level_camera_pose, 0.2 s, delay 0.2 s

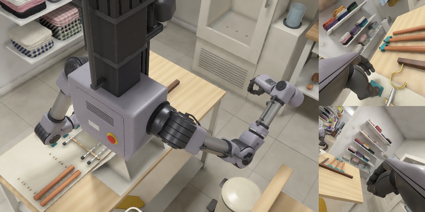R 475 1088 1147, -26 87 42, -46 -50 74, 0, tips 13 40 124, 21 50 125, 5 49 125, -12 41 60, -27 39 55. L -243 1351 1302, -2 100 3, 32 3 -95, 41, tips 15 -19 124, 23 -75 125, 5 -75 125, -11 -40 66, -27 -37 59. Base. Camera 2231, 4 73 69, 100 -5 0
R619772537474587542454450574000t500500500i500500500m500500500r500500500l500500500 L439838575498600503532503405041t500500500i500500500m500500500r500500500l500500500 B500500500

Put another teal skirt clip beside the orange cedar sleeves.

Rt500503499i500498499m500499499 L424838560497600503557505418057t500508500i501492500m500492500r500500499
